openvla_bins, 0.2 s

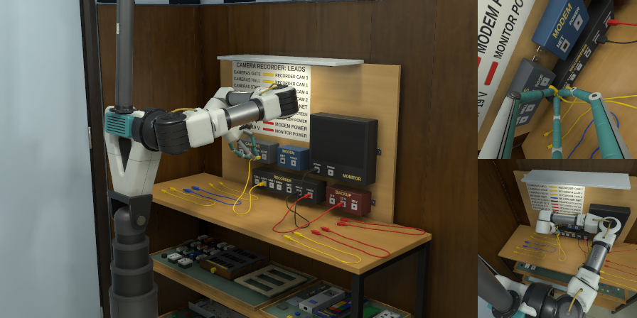R 60 -8 2419, 52 57 63, -51 80 -31, 8, tips 0 -14 200, 8 4 199, -8 3 199. Base. Camera 717, -1 -97 -23

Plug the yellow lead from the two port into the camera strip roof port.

128 128 129 128 128 128 0 128 128 128 128 128 128 128 128 128 128 128 128
